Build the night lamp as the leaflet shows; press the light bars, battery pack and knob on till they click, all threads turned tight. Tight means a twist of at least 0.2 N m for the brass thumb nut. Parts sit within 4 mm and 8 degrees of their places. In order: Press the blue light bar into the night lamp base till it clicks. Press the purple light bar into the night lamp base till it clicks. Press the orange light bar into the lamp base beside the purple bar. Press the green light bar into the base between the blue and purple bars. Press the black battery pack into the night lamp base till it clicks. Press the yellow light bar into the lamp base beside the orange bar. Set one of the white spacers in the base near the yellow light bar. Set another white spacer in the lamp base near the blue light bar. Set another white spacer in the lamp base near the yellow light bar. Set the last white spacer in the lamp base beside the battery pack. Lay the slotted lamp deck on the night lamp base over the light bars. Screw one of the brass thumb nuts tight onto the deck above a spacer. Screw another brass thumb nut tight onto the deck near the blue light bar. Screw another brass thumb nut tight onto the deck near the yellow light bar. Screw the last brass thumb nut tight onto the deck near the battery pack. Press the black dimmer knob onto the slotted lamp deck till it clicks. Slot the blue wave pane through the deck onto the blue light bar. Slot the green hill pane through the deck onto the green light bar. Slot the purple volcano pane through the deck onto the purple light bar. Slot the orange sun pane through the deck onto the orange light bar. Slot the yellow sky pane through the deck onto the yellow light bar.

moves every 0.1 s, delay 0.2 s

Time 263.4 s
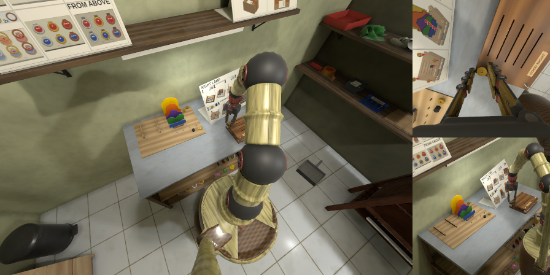C558 R542697408500600500580500440033e538554333

hold
hold
hold
hold
hold
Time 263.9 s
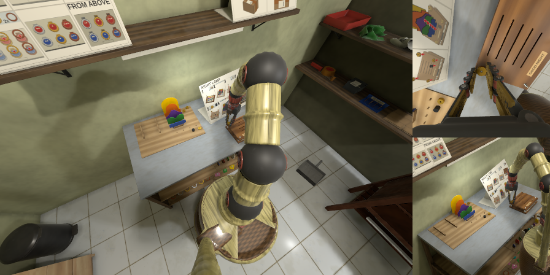C558 R542697408500600500580500440024e538554333

R499498500500513500500
R499498500500537500500
R499498500501554500500
R499498500501560500500
R499498500500561500500
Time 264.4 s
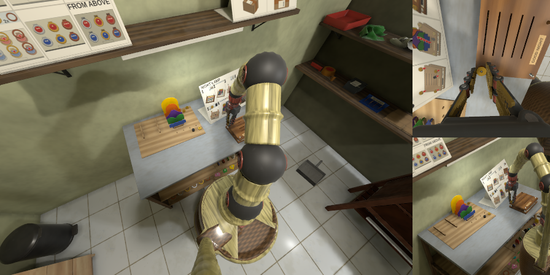C558 R542697408500600500544500410023e538554333

R499498500500561501500
R499498500501560501500
R499498500501560501500
R498498500501561501500
R498498500501561500500
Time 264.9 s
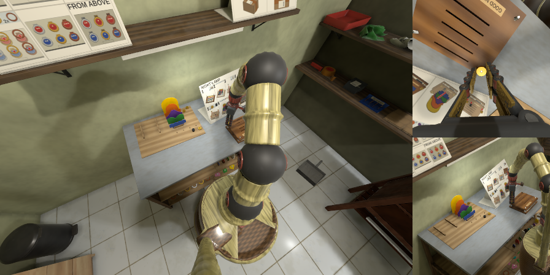C558 R542697408500600500447500415023e538554333

R498498500500560500500
R498498500501560501500
R498498500501561501500
R498498500501561501500
R498498500501560501500
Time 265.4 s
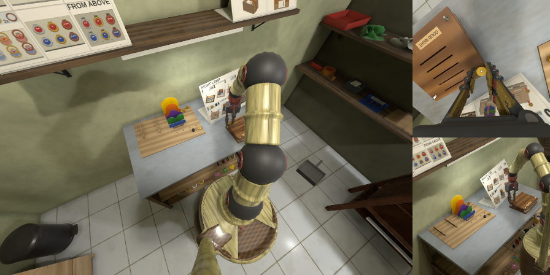C558 R542697408500600500401500511023e537554334

R498498500501560501500
R498498500501561501500
R498498500501561500500
R498498500501561500500
R498498500501560501500
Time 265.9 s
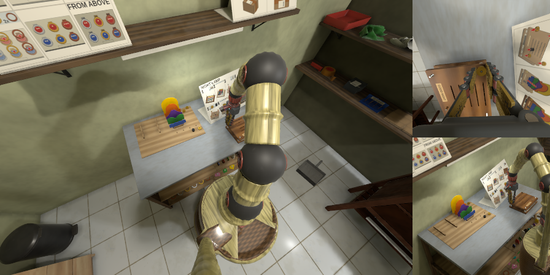C558 R542697408500600499467501594023e537554334

R499498500501560501500
R499498500501561500500
R499498500501548500500
R499498500501523500500
R499498500501507500500
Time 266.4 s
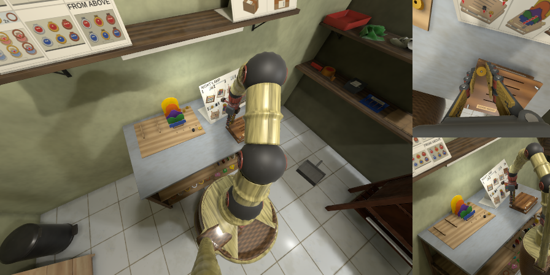C558 R542698408500600499569501572023e538554334

hold
hold
R499498500501514500500
R499498500501525500500
R499498500501519500500
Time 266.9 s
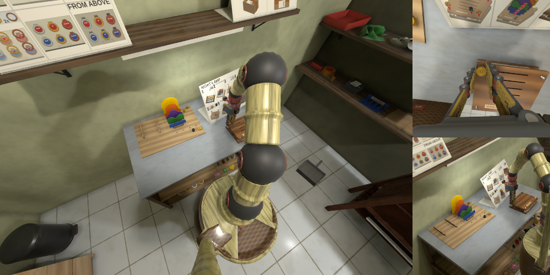C558 R542698408500600499578500562023e538554334

hold
hold
R499498500501515500500
R499498500501527500500
R499498500500525501500
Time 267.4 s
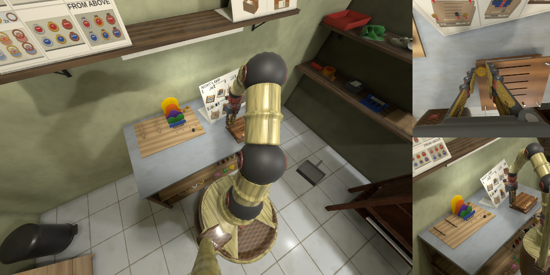C558 R542698408500600500593500538024e538554333

R499498499500517501510
R499498498500510500509
hold
hold
hold
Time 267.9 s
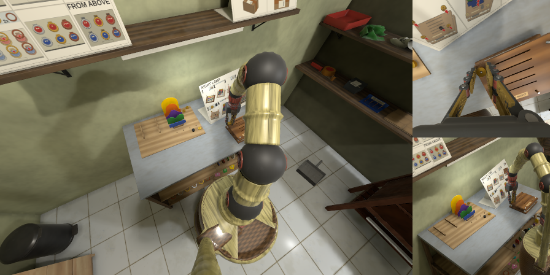C558 R541698408500600500599500512026e537554333

hold
R500497499
R500491499
R496484499501498500505
R483483498501490500500
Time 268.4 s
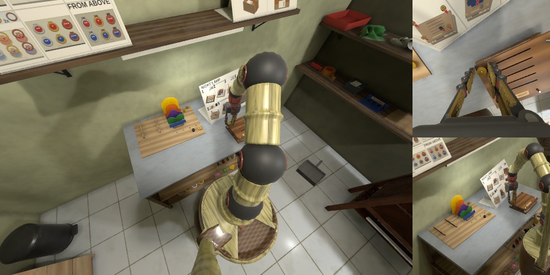C558 R541697408500600500599500512033e538554333

R470488496500479500500
R468494496499466500500
R472496497500457500500
R476497498500452500500
R478497497500451500500
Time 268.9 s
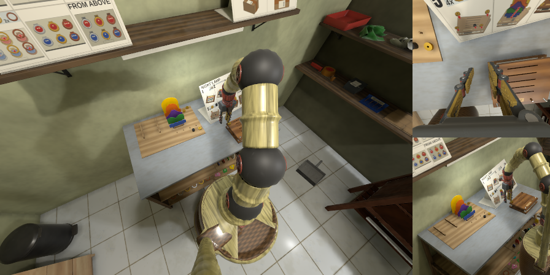C558 R530691407500600500587500549038e533551330

R480498497500452500500
R479498497500452500500
R479498497500452500500
R479498498500452500500
R480499498500451500500
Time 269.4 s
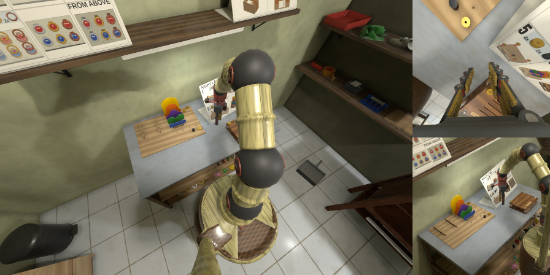C558 R518691406501600500515500599038e528551329

R479499497500451500500
R479499497500452500500
R479498498500452500500
R480499498499451500500
R480500497499452500500
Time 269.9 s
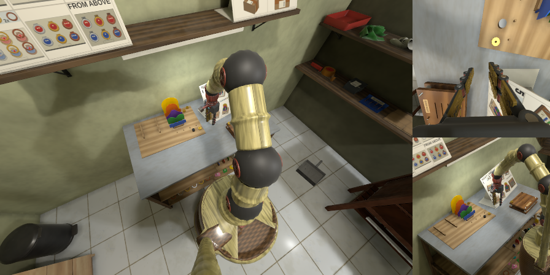C558 R507691406501600501430500572038e523551329

R478501497500452501500
R475501498500453501500
R473504497500462500500
R473507497500472500500
R481510498500485500500
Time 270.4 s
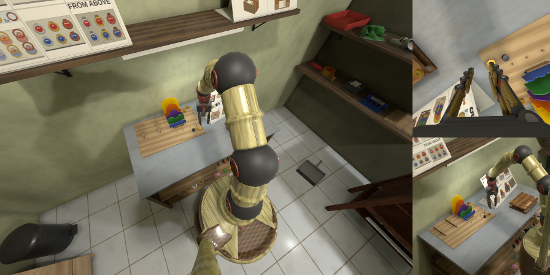C558 R493693405500600500401500486038e516553330

R491511499501495501500
R498509499
R501505499
hold
R500499499500500500500
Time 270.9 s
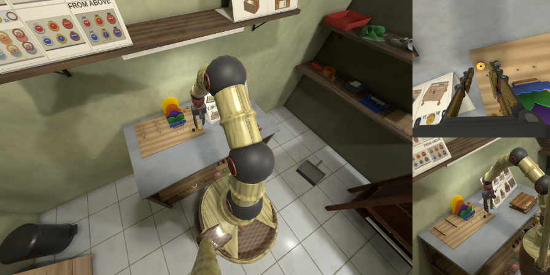C558 R488698404500600500404500472038e513556332

hold
hold
R501499500
hold
R501503499
R502511499
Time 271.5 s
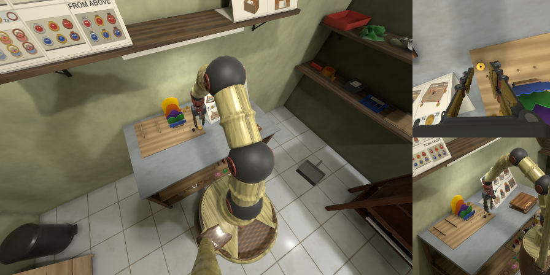C558 R488699404500600500404500472038e513556333

R502517499
R501518500
R500514500
R501509498
R501505498
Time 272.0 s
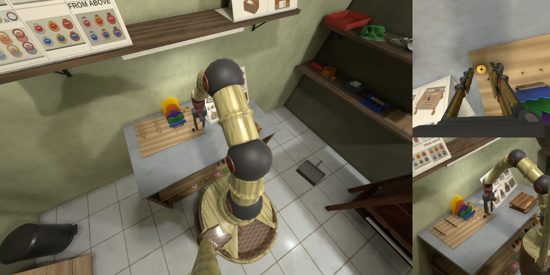C558 R488706405500600500404500472038e512560336

hold
hold
R500498500500500500462
hold
hold
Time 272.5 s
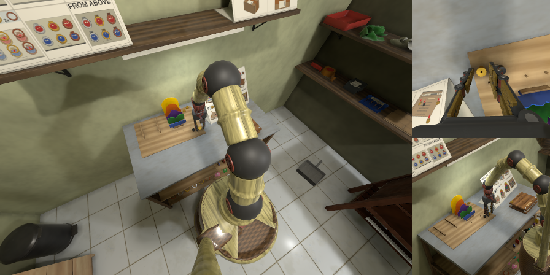C558 R488709404500600500404500472038e511561337

R501498499
hold
hold
hold
hold
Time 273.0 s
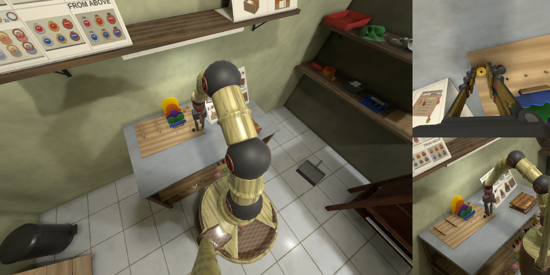C558 R488709404500600500404500472025e511561337

hold
hold
R500498499
R500495499
R501490499
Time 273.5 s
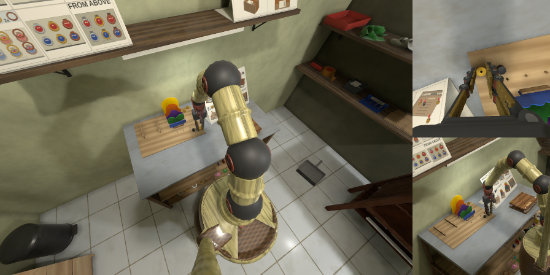C558 R488709404500600500404500472024e511561337

R501485499
R501484499
R500486499
R500489499
R500493500
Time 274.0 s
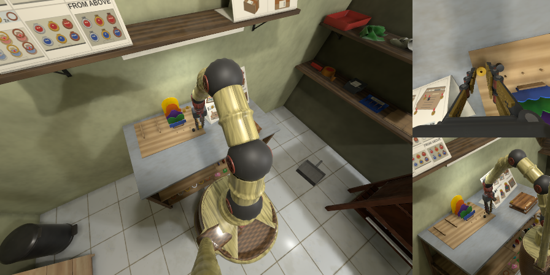C558 R488704404500600500404500472024e512559335

hold
R501498499
hold
hold
hold
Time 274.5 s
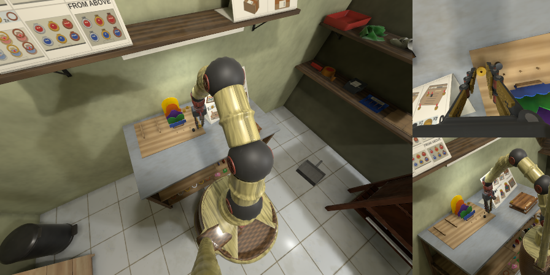C558 R488701404500600500404500472024e513557334

hold
R501498500
hold
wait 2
R505488499
R512478498500498500500
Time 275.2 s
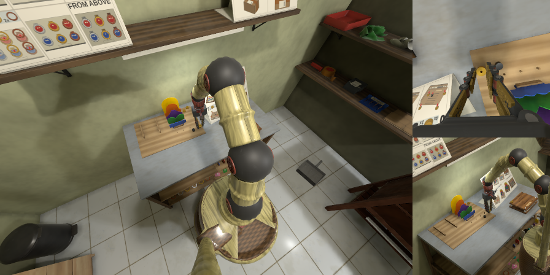C558 R488701404500600500404500472024e513557334

R528472498500492500500
R544474497500484500500
R554480497500475500500
R556487497500467499500
R555492497500462499500
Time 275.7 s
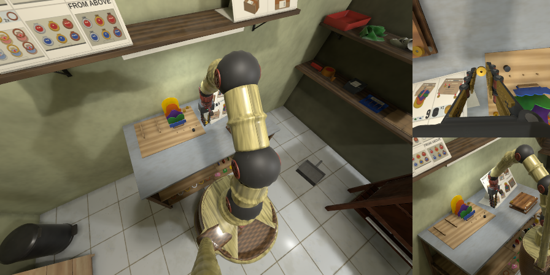C558 R503690404499600500410500456024e520551328

R554494497500460498500
R554496497500459498500
R554497497500458498500
R555498497500458499500
R554498497500458499500
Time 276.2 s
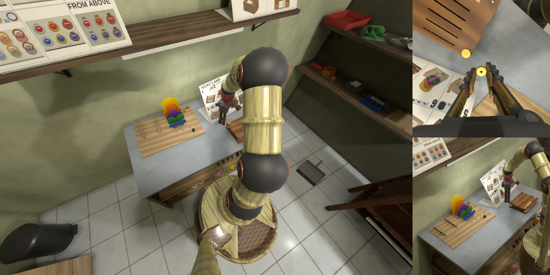C558 R532687403499600500462500407024e532547325

R554499496500458499500
R553499496501459498500
R554499496501459498500
R555499496500460498500
R557501497500464499500
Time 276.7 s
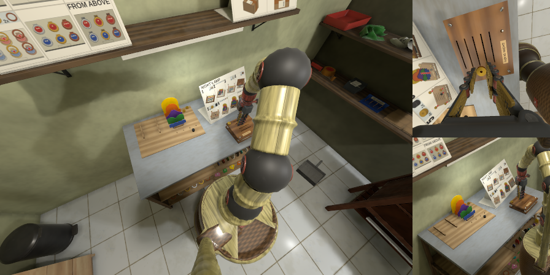C558 R563687401499600500546501411024e547548324

R557502497500470499500
R552502497500480499500
R542503497500489498500
R528504497500495498500
R515505498
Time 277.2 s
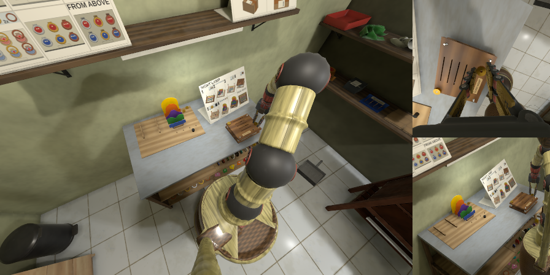C558 R591688400499600500581501441024e559552326

R506505499
R501506499
hold
hold
hold
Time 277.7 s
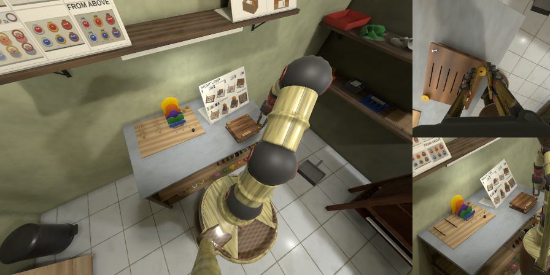C558 R595692400500600499582499442024e561554328

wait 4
R499498499
hold
hold
hold
R499499497
R499500496
R499501497
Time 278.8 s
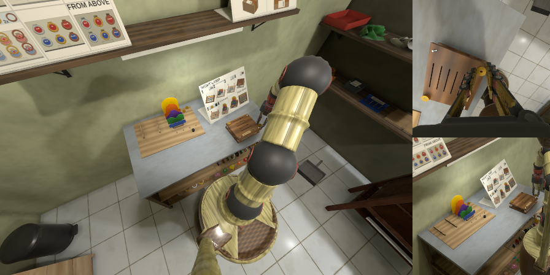C558 R595692400500600500582500442024e561554328

hold
R500501499
R500502499
R499502499
R499501499
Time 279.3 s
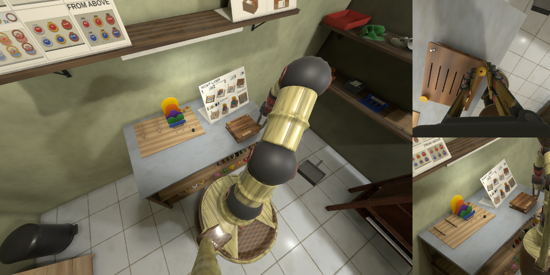C558 R595693400500600500582499442024e562554328

R500502498
R500503498
R500503499
R500502499
hold
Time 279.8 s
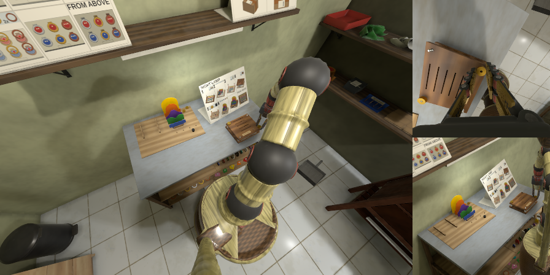C558 R595696400500600500582500442024e562555329

hold
R499499498501525500500
R499499498501549500500
R499499498500558501500
R498499499500559501500
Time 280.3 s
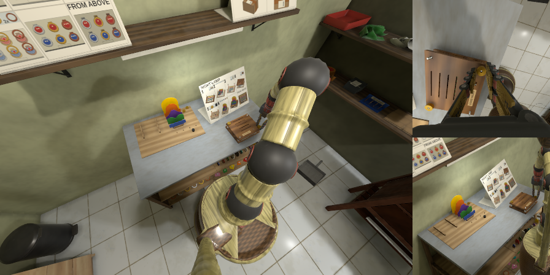C558 R595696400501600500556500417024e562555329

R498499499501560501500
R497499499501559500500
R497499500501559500500
R497499500501559501500
R497499501501559501500
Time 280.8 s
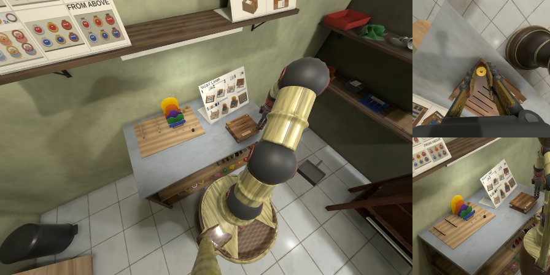C558 R594696400501600499460500408024e561555330

R497499502501560501500
R497499502501560501500
R498499503502559501500
R498499503502559501500
R499499503502559500500
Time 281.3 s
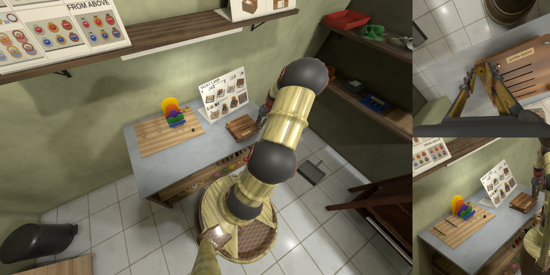C558 R594696400501600499400500496024e561556331

R499499503502559500500
R500499504502559500500
R500499503502559500500
R500499503502560500500
R501499503502560500500
